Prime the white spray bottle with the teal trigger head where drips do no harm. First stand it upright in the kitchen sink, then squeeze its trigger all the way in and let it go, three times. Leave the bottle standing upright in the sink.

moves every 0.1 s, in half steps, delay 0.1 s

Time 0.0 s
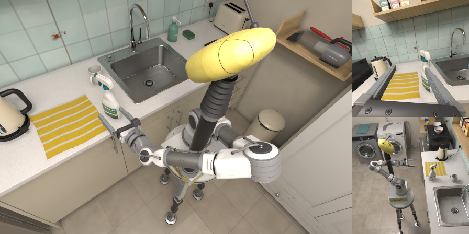C553 R452661371433507574572527564080e569619305

hold
R500498498
R500494492500498502500
R499488481499496506500
R500480467500494510500
R502472451499492514500e531500510
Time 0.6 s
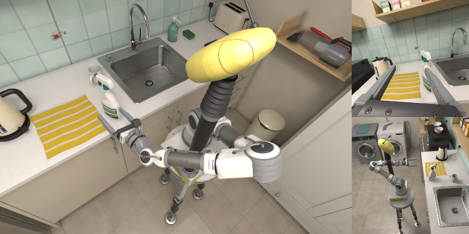C553 R452659368431505572570529565080e572619306

R505464437496490517500e539496518
R510456426495488521500e548496522
R519448416494486525500e556500524
R529444408491484527500e561500530
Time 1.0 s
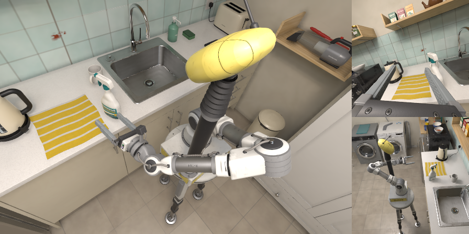C553 R454651354425498566560541569080e582618311

R539438401488482530500e565502537
R553434396484482531500e567502544
R568432395482480531500e569500552
R583432401480480530500e570500559
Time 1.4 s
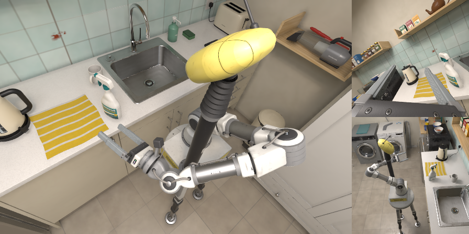C553 R465637332418488557540560570080e597618321

R596434407476480531500e566502564
R608434414472478530500e564502572
R619436427470478528500e561500579
R631438440467478525500e555500584
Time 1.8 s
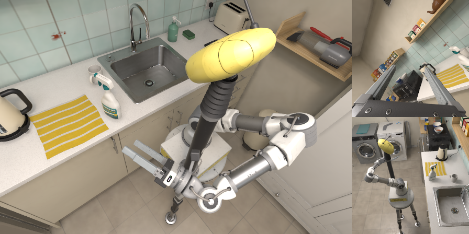C553 R484625315414481547517577562080e607618333

R636442452466478522500e548502588
R638448469464478520500e539502590
R638452485463480515500e532500593
R636456501464480512500e524500593
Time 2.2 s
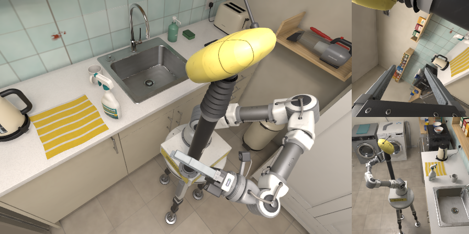C553 R513612305410479537495591541080e617618353

R627464511467482508500e517500589
R618468522467482506500e510500583
R608472529470484503500e505500578
R598478537473486501500e500500572
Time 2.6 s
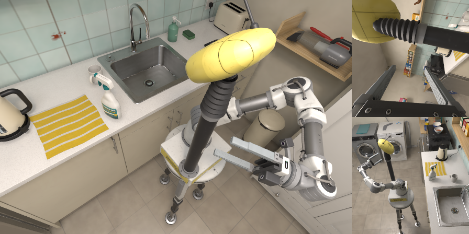C553 R545603309405483527485598511080e620617378

R583482539475488500500e496500565
R571484538478488499500e494500556
R561488538480490497500e494500550
R549492533484492496500e494500540
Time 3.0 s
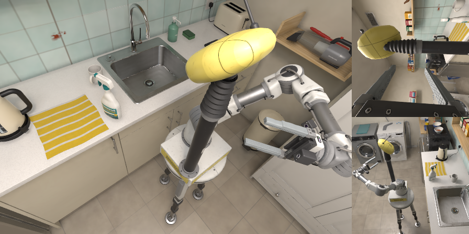C553 R562599318402489519487599491080e618617391

R536494528488494497500e495500530
R526494521492496498500e495500521
R516498512496498499500e497500512
R505500505498500500500
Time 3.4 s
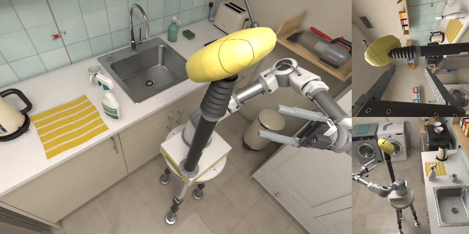C553 R569598323401493515490598483080e617617397

hold
R500500500
hold
hold
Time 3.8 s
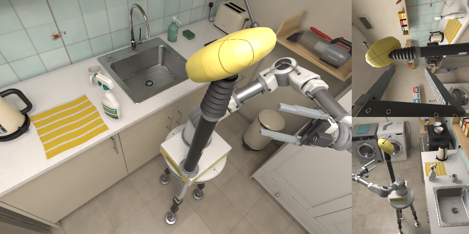C553 R570598324401493515490598482080e617617397

R500498500
R500492502500498500500
R497482503499496498500
R496472507497494497500
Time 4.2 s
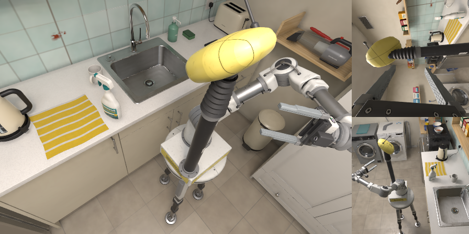C553 R570597324401493515490598482080e616616398

R495460511495492497500e489494518
R494450517495490495500e486494523
R490438522495488495500e481490528
R485430527493486494500e476486531
